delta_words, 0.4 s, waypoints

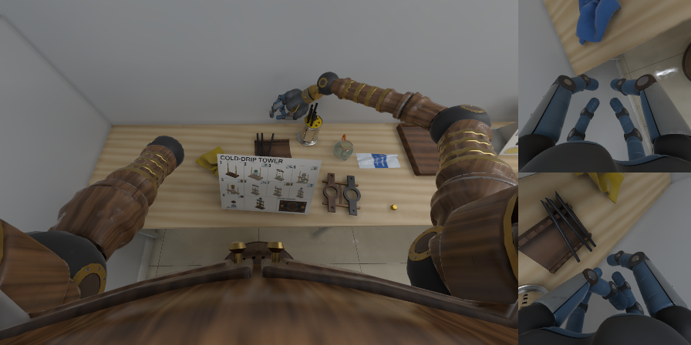R 82 739 677, -63 76 13, -14 -28 95, 0, tips 0 34 120, 20 0 179, 0 35 179, -20 0 179. L -615 738 92, -32 87 36, 92 19 35, 38, tips 0 29 179, 29 0 179, 0 -29 179, -29 0 179. Base. Camera 951, 0 89 45, 100 0 0

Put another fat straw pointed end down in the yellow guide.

R right 15 down 88 away 13 tipnear 14 cw 17 tipright 15t500500501i500500500m500500500r499501501 L right 0 tipaway 0 close 1t500499500i500500500m500500500r500500500 B500500500
